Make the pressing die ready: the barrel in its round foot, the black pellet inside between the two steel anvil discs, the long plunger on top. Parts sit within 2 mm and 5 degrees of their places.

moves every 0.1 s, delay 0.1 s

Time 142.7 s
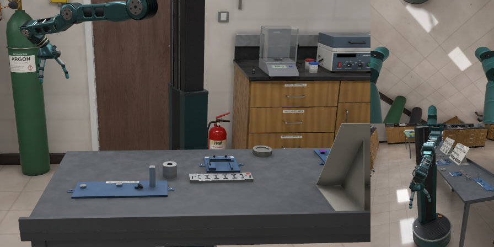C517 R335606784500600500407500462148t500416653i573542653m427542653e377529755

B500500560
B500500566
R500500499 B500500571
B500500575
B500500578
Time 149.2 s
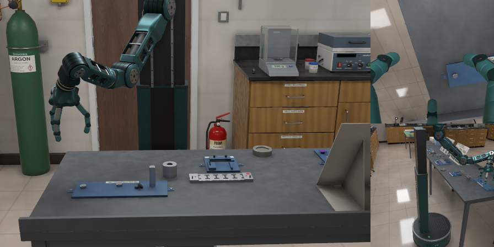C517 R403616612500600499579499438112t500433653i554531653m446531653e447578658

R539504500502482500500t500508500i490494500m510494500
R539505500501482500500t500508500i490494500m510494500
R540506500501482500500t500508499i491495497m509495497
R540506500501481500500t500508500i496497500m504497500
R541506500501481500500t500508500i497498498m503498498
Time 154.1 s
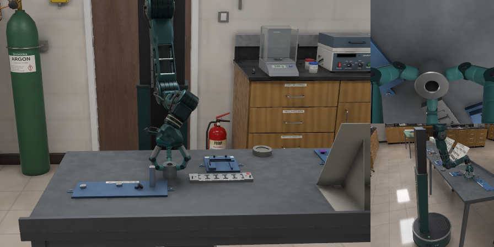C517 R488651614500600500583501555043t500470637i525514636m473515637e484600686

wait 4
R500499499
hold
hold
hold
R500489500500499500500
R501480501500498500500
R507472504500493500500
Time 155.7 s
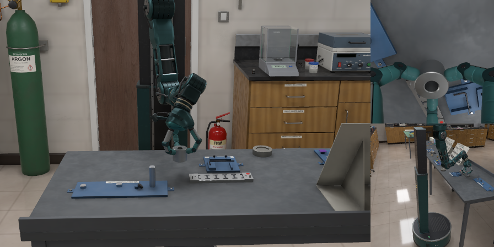C517 R499637620499600499569501572043t500470637i525514636m473515637e486601690

R545497528501484499500
R545497528500484499500
R546497528500484500500
R546498529500484500500
R546498529500483499500
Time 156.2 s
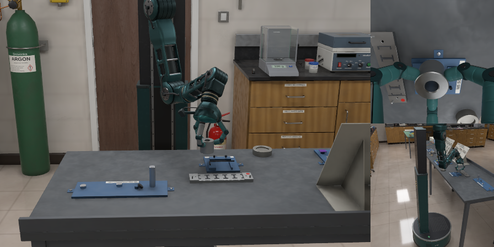C517 R523636635499600500544501590043t500470637i525514636m473515637e491602697

R545497528501483499500
R545497528501484499500
R545497528500484499500
R546497528500484499500
R546496528501484500500
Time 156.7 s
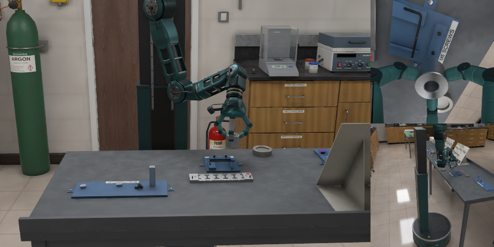C517 R550635651499600499512501599043t500470637i525514636m473515637e500600700

R544497527501484500500
R542498526500483499500
R536498523500483499500
R529499518500484499500
R519501512500484499500
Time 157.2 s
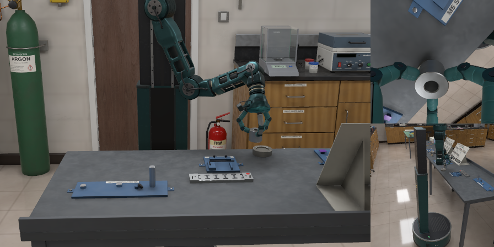C517 R572635664499600500481500598043t500470637i525514636m473515637e510597702

R512503508501485499500
R505502503500491499500
R500501501500497499500
R499499500
hold
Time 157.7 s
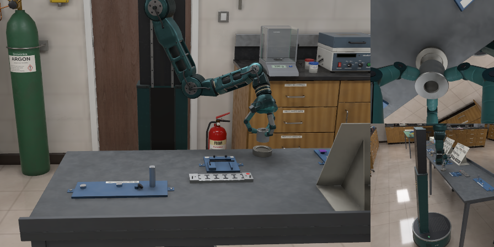C517 R577637667500600500465500594043t500470637i525514636m473515637e510597702

R500498500500500500500
hold
R499499500
R499505500
R500512499
R500515499
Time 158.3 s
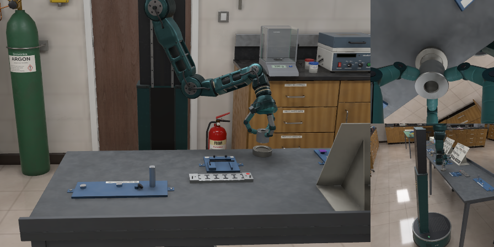C517 R577638667500600500465500594043t500470637i525514636m473515637e510597702

R499513500
R499509501
R499504500
R499502500
R499502500
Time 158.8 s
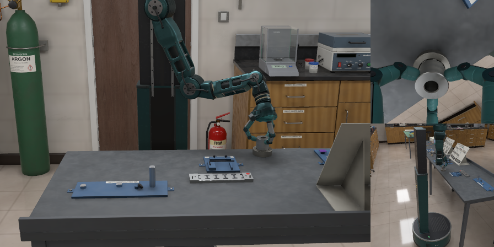C517 R577645667500600500465500594043t500470637i525514636m473515637e509598703

R500503501
R500503500
R499502500
hold
hold
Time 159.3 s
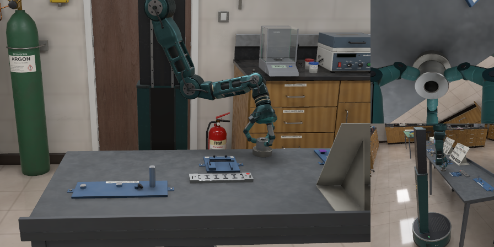C517 R577647667500600500465500594043t500470637i525514636m473515637e508598703

R499500500t500508496i489493494m511493495
Rt500501500i499500500m501500500
Rt500499500i501500500m499500500
Rt500498500i501501500m499501500
Rt500498500i501501500m499501501
Rt500497501i502501501m498501502
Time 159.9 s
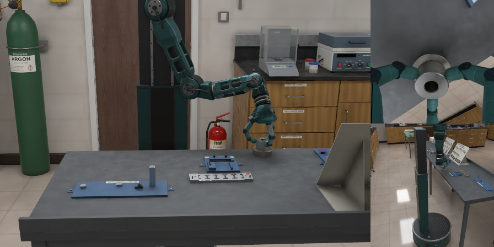C517 R577647667500600500465500594048t500468637i526515636m471517638e508598703

Rt500494506i508504509m494503509
Rt500490513i507504512m493504513
Rt500492511i507504510m494504510
Ri504502506
hold
Rm501500500
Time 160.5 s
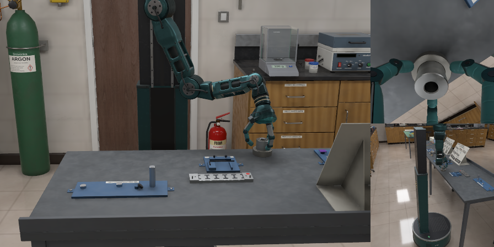C517 R577647667500600500465500594069t500457650i536521650m462522651e508598703

hold
hold
hold
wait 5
R500501500
hold
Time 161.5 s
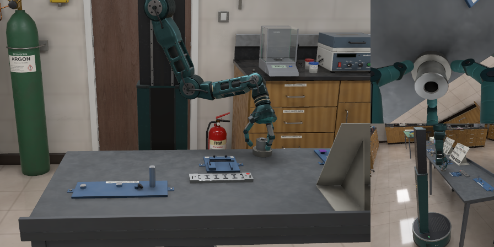C517 R577647667500600500465500594069t500457650i537521650m463521651e508598703

hold
hold
R499483500t500505494i495497493m505497493
R496468498t500509489i490495486m510494486
R483466489500504500500t500511487i490494487m510494487
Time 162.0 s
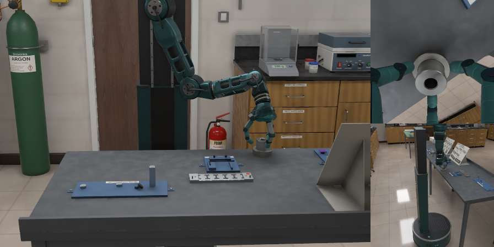C517 R576640666500600500465500594056t500463645i531518644m469518644e509598703

R468475480500509500500t500510492i491495493m509495493
R458487474500512500500i496498498m504498498
R455497471500513501500i496498499m504498499
R454501470501514501500t500503500i497498500m503498500
R454502471500515501500t500494503i498499499m503498499
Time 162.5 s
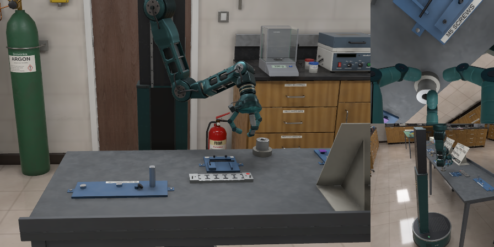C517 R558634655500600500482500598037t500472637i523513636m477513637e501600701

R454502472500515501500t500501499i494497498m506497498
R454502471500514500500i499499500m501499500
R454501471499514500500t500506497i497498499m502499499
R453502471499514501500t500503500i502501501m498501501
R453501470500515501500
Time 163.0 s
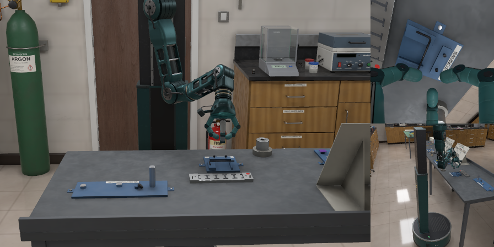C517 R533635640501600500509500600029t500475636i519511635m481511636e491603699

R454501471500515501500m498501501
R455501471499514501500
R454502471499514501500
R454502470499514500500
R454502471500514500500
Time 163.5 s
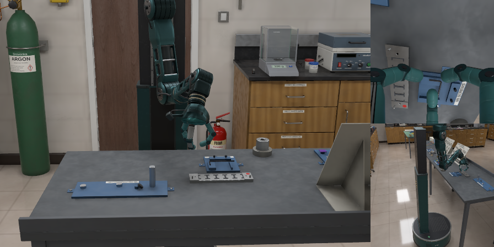C517 R505636623501600500538499593032t500475637i521512636m479512636e485602694

R454501471500515501500
R454501471499515501500
R454501471499514501500
R454501471500514501500
R454501470500514501500
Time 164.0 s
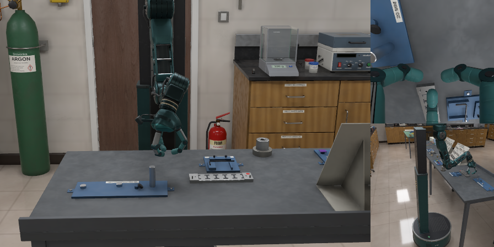C517 R480636608500600501561499579032t500475637i521512636m479512636e481599683

R454502470499514501500
R454502471499514501500
R454501472499515500500
R458503473499515500500
R462506476499514501500
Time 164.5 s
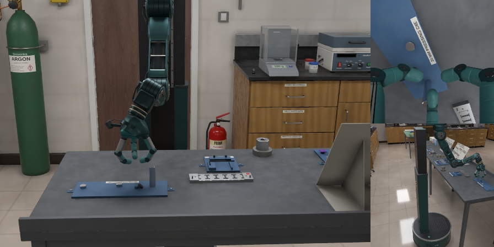C517 R456638593501600500580499560032t500475637i521512636m479512636e473592668

R473513483500514501500
R484518490500514501500
R493517495499514501500
R499513498499513501500
R501507500500509500500
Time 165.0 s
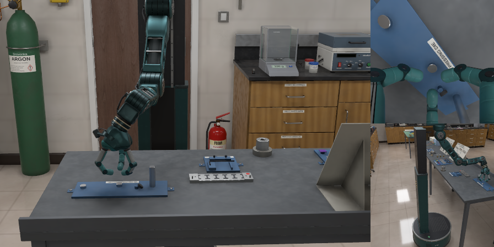C517 R447645587500600500592500540032t500475637i521512636m479512636e470587661

R501503501
R500501500
hold
hold
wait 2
R500506500
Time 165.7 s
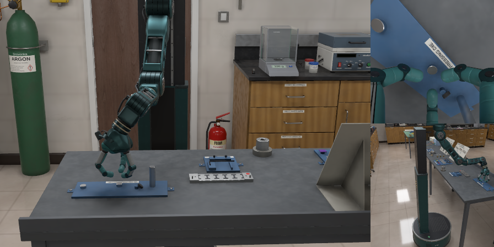C517 R448646588500600500594500535032t500475637i521512636m479512636e470586659

R500512500
R500515500
R500516500
R500513500
R500508500
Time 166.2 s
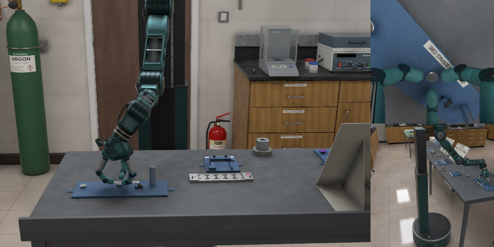C517 R448653588500600501594499535032t500475637i521512636m479512636e470585658

hold
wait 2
Rt500506500i496498500m504498500
hold
Rt500505500i496498500m504497500
Rt500504500i496498500m504497500
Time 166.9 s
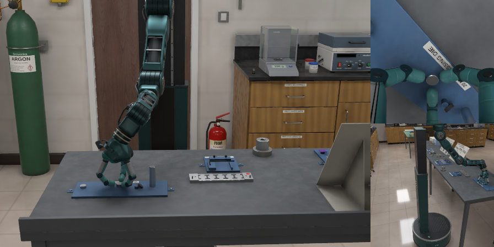C517 R448654588500600500594500535025t500480637i518511636m482511637e470585658

Rt500503500i496498500m504497500
Rt500504500i496498500m504497500
Rt500504500i496498500m504497500
Rt500504500i496498500m504497500
Rt500501498i498499498m502499498
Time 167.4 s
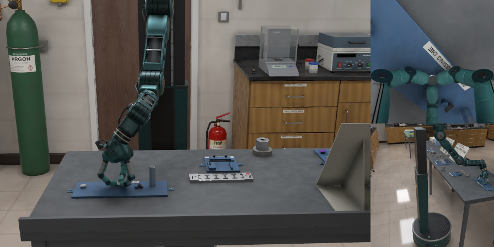C517 R448654588500600500594500535014t500485637i514508637m487508637e470585658

Rt500502497i495497496m505497496
Ri495497495m505497495
Rt500503498i494497496m506497496
Rt500504497i493496495m507496495
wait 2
R500491500
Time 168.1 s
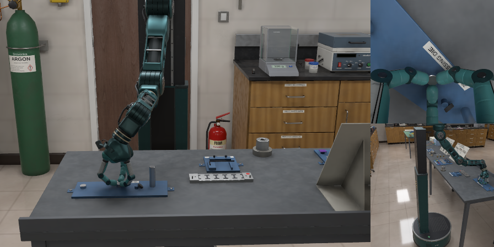C517 R448654588500600500594500535014t500485636i514508637m487507637e470585658

R501481501500499500500
R504470502499496500500
R509466506500492500500
R523469515500488500500
R536476523500486500500
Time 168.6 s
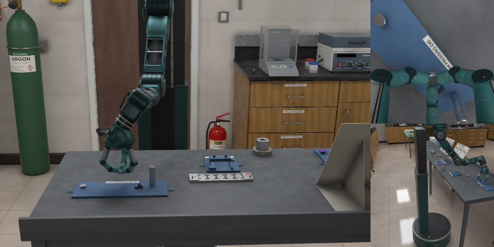C517 R452640590500600499589500545014t500485636i514508637m487507637e473590664

R544486528501486500500
R546493529501486500500
R547497529501485500500
R547499529501485499500
R547500530501486499500
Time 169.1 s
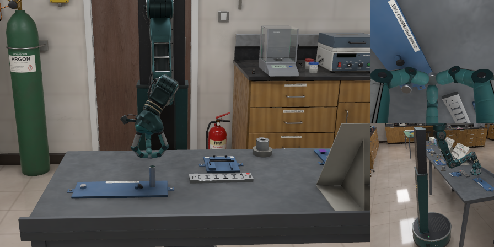C517 R477635605500600500574500567014t500485636i514508637m487507637e481598679

R547500530500486499500
R547499530500485500500
R547499529501485500500
R547499529501486499500
R547499529501486499500
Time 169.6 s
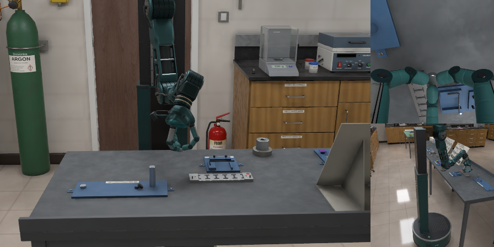C517 R499635619499600500556501583014t500485636i514508637m487507637e485601690

R546499529500486499500
R547499529500486499500
R547499530501486500500t500504498i492496494m508496494
R547499529501485500500
R547499529501485499500
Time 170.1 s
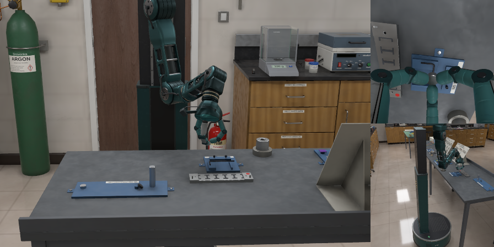C517 R524634635499600500533501595014t500485636i514508636m487507637e489602697

R547499529501486499500
R547499529500486499500
R547499529500486499500
R547498530501485499500
R546498529501485500500
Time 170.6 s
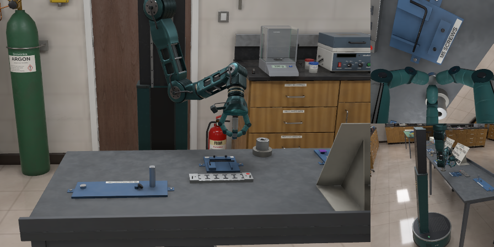C517 R550634650500600500506500600014t500485636i514508636m487507637e497601699

R545499528500486500500
R543500527500486499500
R538500524501486499500
R530501519501486499500
R521503513500485499500
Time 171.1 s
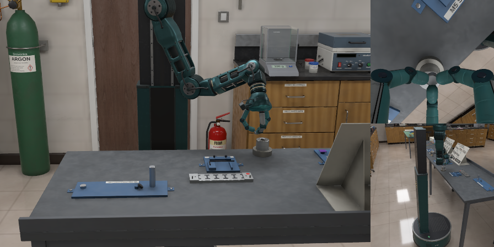C517 R574634665499600500477500597014t500485636i514508636m487507637e510597702

R513505508500486499500
R506504504
R501502501500497500500
hold
hold
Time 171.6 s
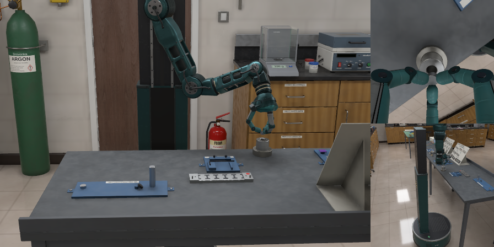C517 R577635667500600500464500593014t500485636i514508636m487507637e511597702

hold
R500506500
R501511500
R501512500
R501510500500500499500
R500508500
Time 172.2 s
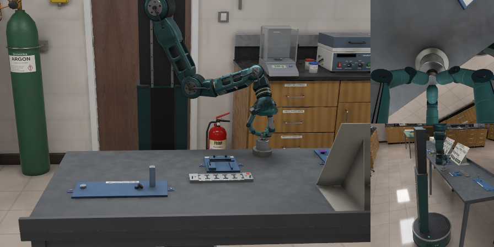C517 R578640667500600500464500593014t500485636i514508636m487507637e510597703

R500506500
R499505500
R500505500
R500504500
hold
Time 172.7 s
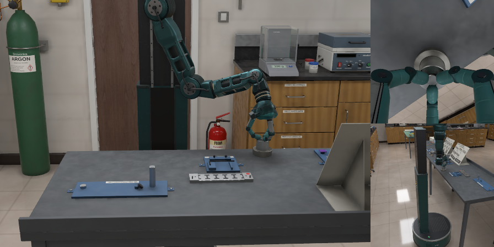C517 R578643667500600500464500593014t500485637i514508636m487507636e509598703

hold
Rt500502499i496498497m504498497
Rt500501500i499500500m501500500
Rt500499500i501500500m499500500
Rt500498500i502501500m498501500
Rt500497500i503502500m497502500
Rt500496500m497502500
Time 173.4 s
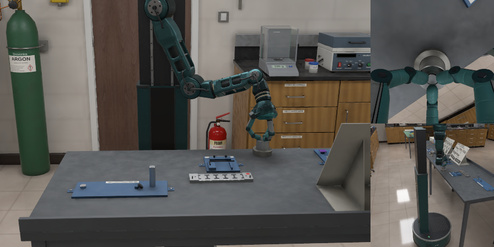C517 R578643667500600500464500593015t500484636i514508636m487508636e509598703

Rt500493500i506503500m495503500
Ri506503500m495503500
Rt500495500m497502500
hold
Rt500498501i501500501
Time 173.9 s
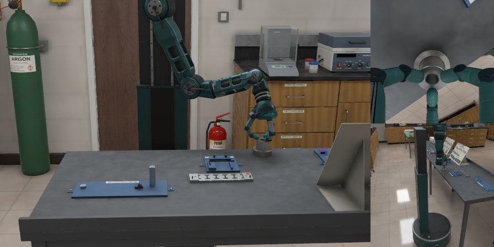C517 R578643667500600500464500593030t500476636i521512636m481511636e509598703

Rt500501501
Rt500501500
Rt500504499i497498499m503498499
Rt500505498i494497497m506497497
R498496498t500504498i495497497m505497497
R496486496t500500499i499500500m500500499
R487481490500502500500t500496501i504502502m495503502
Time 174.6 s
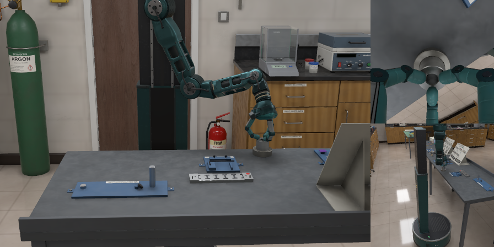C517 R577641667500600500464500593020t500481635i516509634m486508633e509598702

R476485482500506500500t500495502m493504503
R465491474500509500500
R460494469500510500500i502501501
R457496467500511501500
R457498467500511501500
